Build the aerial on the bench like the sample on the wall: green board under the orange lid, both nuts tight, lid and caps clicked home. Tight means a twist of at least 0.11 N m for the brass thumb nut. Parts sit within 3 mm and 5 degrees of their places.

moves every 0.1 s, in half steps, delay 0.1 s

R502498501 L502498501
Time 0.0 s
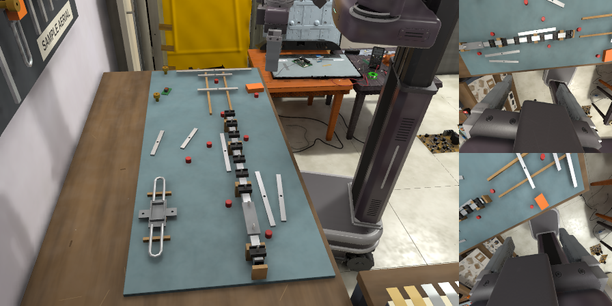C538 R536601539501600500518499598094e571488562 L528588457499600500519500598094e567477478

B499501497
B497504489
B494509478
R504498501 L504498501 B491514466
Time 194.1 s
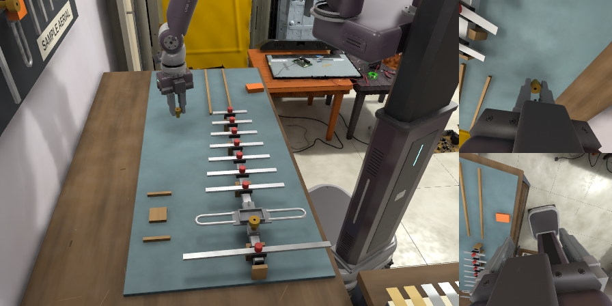C538 R562601571501600500585499553094e601487560 L465644483499600501413500451020e500527488

L567484383499430498500
L566482381499430498500
L566484381499430498500
L564484382499432498500
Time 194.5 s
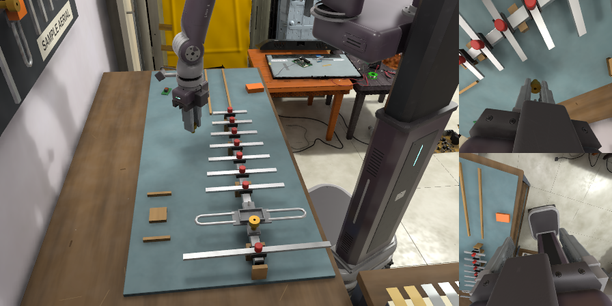C538 R562601571501600500585499553094e601487560 L478640459499600501447501415020e506521471

L567486383496432497500
L567488383496432497500
L564488382497430499500
L564488382499430498500
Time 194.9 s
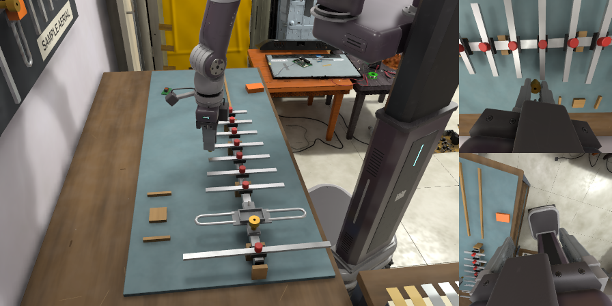C538 R562601571501600500585499553094e601487560 L491638435499600501493501400020e516519454

L566488381499430498500
L567490380499430498500
L566492381497432499500
L561496390497438499500
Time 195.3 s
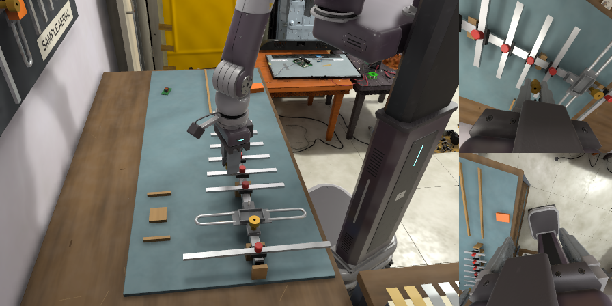C538 R562601571501600500585499553094e601487560 L504636410499600501542502409020e527520440

L547502414497460499500
L532510442
L518510470
hold
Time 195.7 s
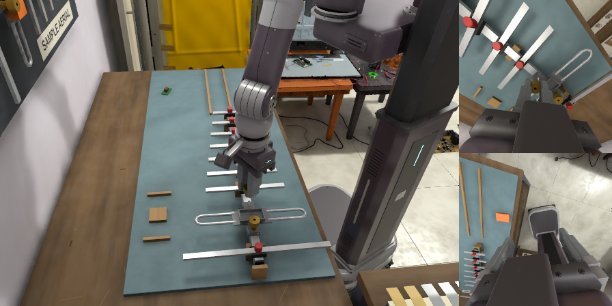C538 R562601570501600500585499553094e601487560 L513637394499600501562501421020e536525431

L502500499
hold
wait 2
L501500502
L503506501
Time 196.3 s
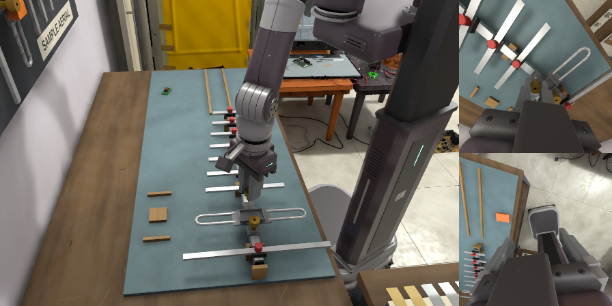C538 R562601570501600500585499553094e601487560 L513638393499600500562500421020e536526430

L502508499
L502510499
L501510502
L501510502
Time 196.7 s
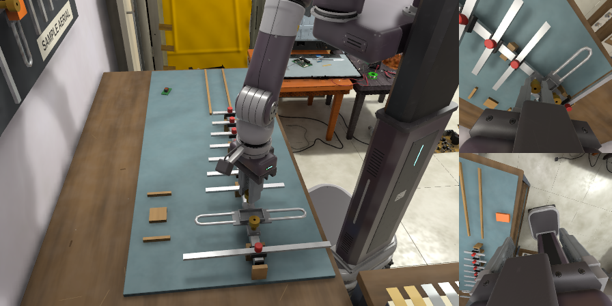C538 R562601570501600500585499553094e601487560 L513640393500600500562500421020e536528430

L501508502
L501508502
hold
L501498502
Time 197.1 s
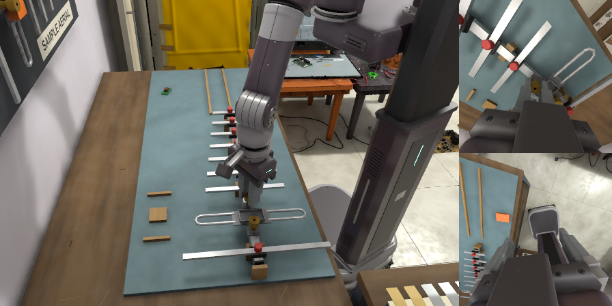C538 R562601571501600500585499553094e601487560 L513642393500600500561500421020e536530430

hold
hold
hold
hold
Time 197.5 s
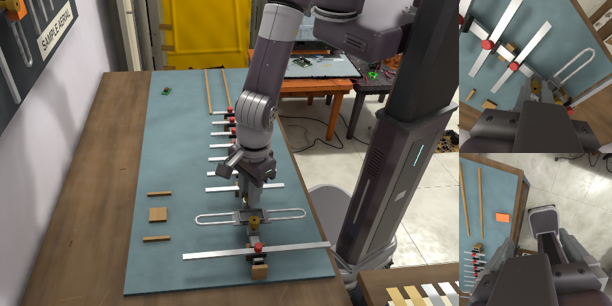C538 R562601570501600500585499553094e601487560 L513642393500600500561500421020e536530430

hold
L501498502500548500500
L501498502501596502500
L501498502501618502500
L501498502501620502500
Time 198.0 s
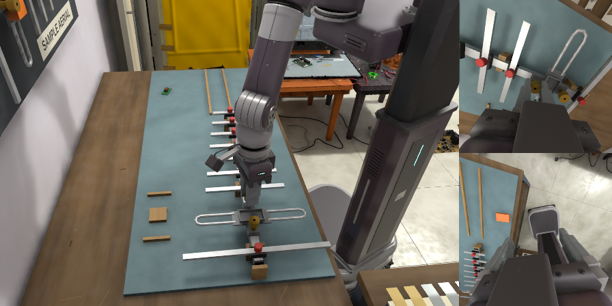C538 R562601570501600500585499553094e601487560 L513642393500600500523500403020e536530430

L499498503503622501500
L499498503503620501500
L499498503503622501500
L502498504502620504500
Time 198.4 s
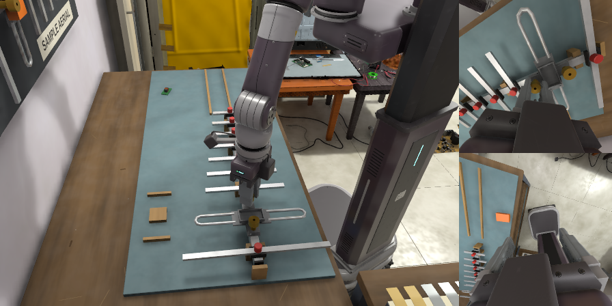C538 R562601570501600500585499553094e601487560 L513642393500600500440500420020e535530430

L502498504504620503500
L500498504503620501500
L500498504500622500500
L502498504501622502500
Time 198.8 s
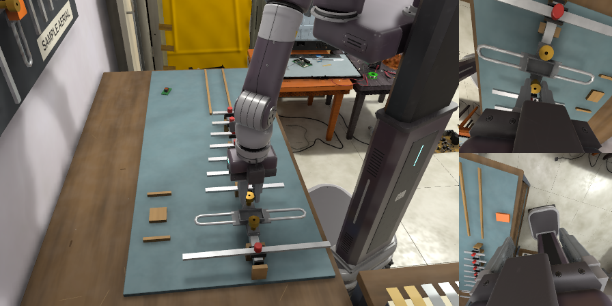C538 R562601570501600500585499553094e601487560 L513642393500600500400500494020e536530430

L502498504501622502500
L502498504501622502500
L502498504500622500500
L502498504500622500500
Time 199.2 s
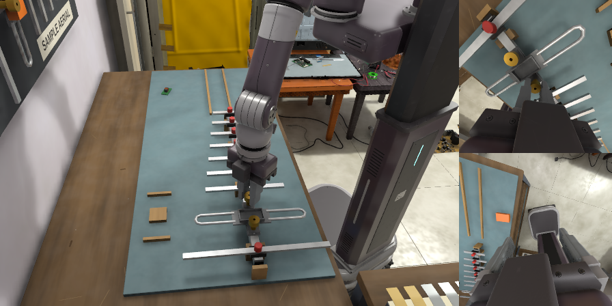C538 R562601570501600500585499553094e601487560 L513642393500600500431500573020e536530430

L502498504502620499500
L504498503503620501500
L504498503503622501500
L504498503501622502500
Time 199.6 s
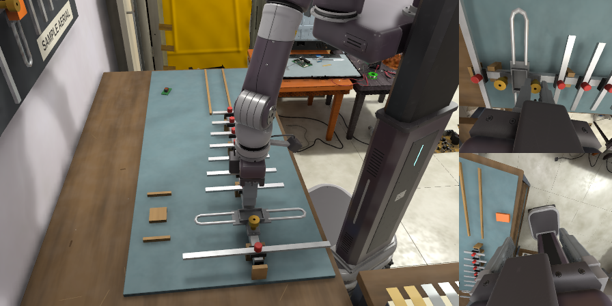C538 R562601570501600500585499553094e601487560 L513642393500600500512500599020e536530430

L503498501501622502500
L503498501503622501500
L503498501502620499500
L503498501500620500500
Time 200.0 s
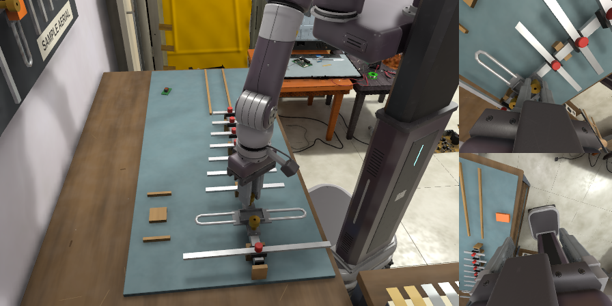C538 R562601571501600500585499553094e601487560 L513642393500600500584500555020e536530430

L503498501501622502500
L503498501501606502510
L500498500500524500509
L500498500500434500500
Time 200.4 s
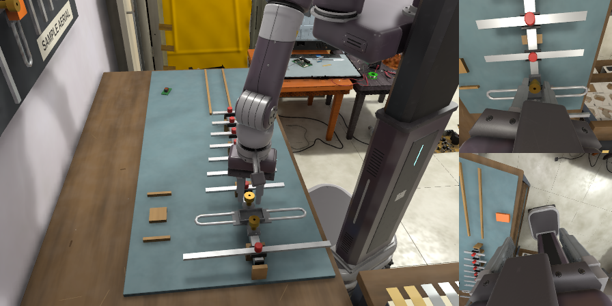C538 R562601571501600500585499553094e601487560 L513642393500600500598500481030e536530430

L499498503499384498500
L501498502499374498500
L501498502499374498500
L501498502498376501500
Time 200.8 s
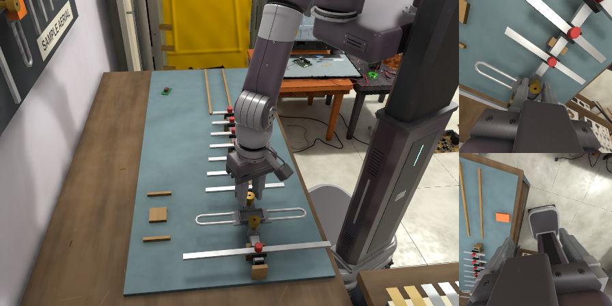C538 R562601570501600500585499553094e601487560 L513642393500600500583500556029e536530430

L501498502497374499500
L501498502499376498500
L501498502500374500500
L501498502500376500500
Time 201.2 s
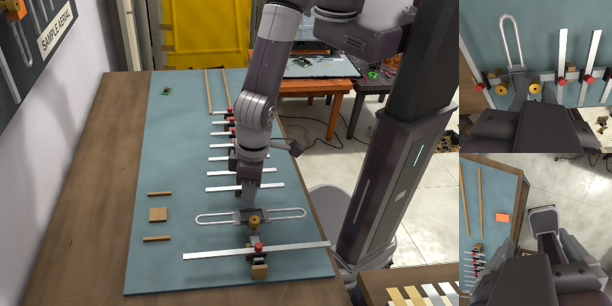C538 R562601570501600500585499553094e601487560 L513642393501600500507500600029e536530430

L503498501500376500500
L503498501500376500500
L501498502499374498500
L501498502499376498500
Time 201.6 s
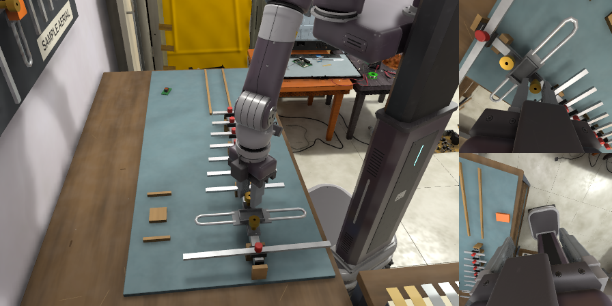C538 R562601570501600500585499553094e601487560 L513642393500600500426500568029e536531430

L501498502500376500500
L501496502500376500500
L501496502500376500500
L501498502499376498500
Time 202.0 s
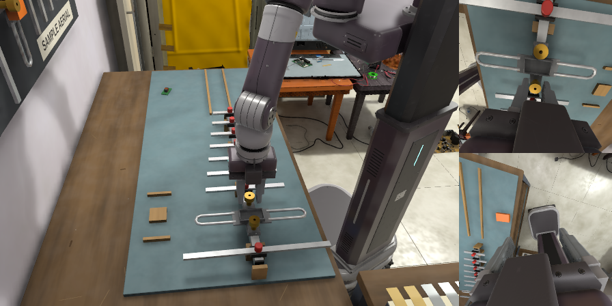C538 R562601570501600500585499553094e601487560 L513642393500600501401500485029e536531430

L501498502499374498500
L501498502497374499500
L501498502498376501500
L501498502500376500500
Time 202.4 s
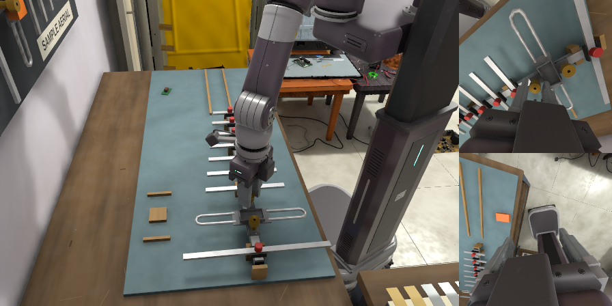C538 R562601570501600500585499553094e601487560 L513642393500600500450500413029e536531430

L501498502500374500500
L501498502499374498500
L501498502499376498500
L501498502499386498500
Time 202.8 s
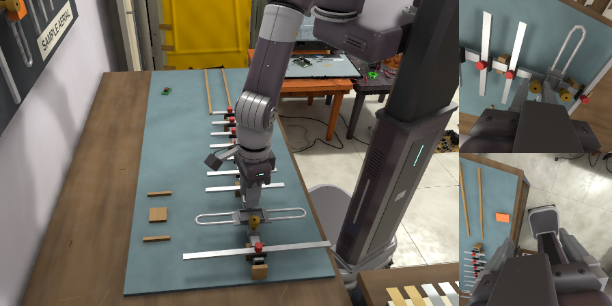C538 R562601570501600500585499553094e601487560 L513642393500600501537501407029e536531430

L503498501497426499500
L503498501498472501500
L501498502500494500500
hold
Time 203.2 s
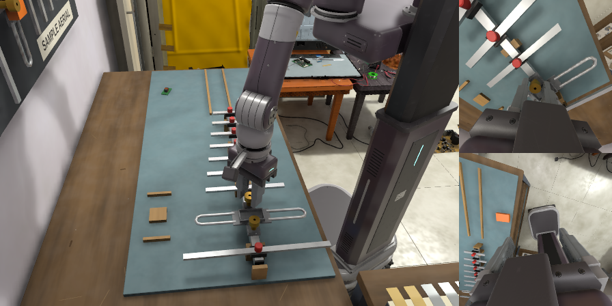C538 R562601570501600500585499553094e601487560 L513642393499600500574500432029e536530430

hold
L501498502500550500471
L501498502501600502500
L501498502501626502500
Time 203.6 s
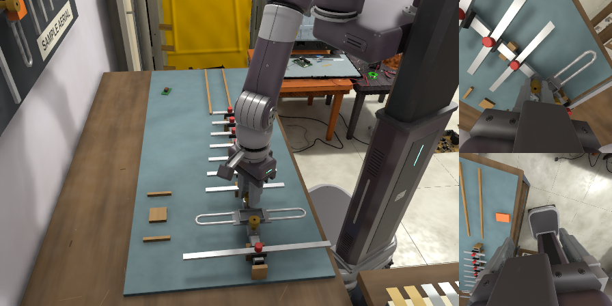C538 R562601570501600500585499553094e601487560 L513642393500600500556500417020e536531430

L501498502501624502500
L501498502501624502500
L501498502501626502500
L501498502503624501500
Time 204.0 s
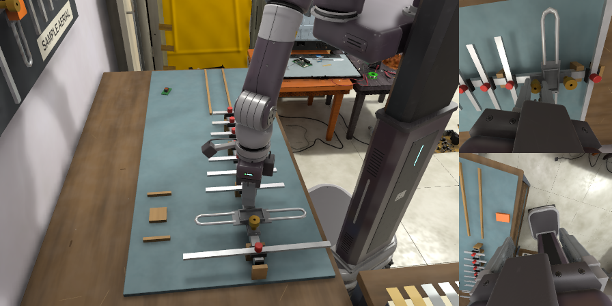C538 R562601571501600500585499553094e601487560 L513642393500600500470500405020e536531430

L501498502503624501500
L501498502503626501500
L503498501503624501500
L503498501503626501500
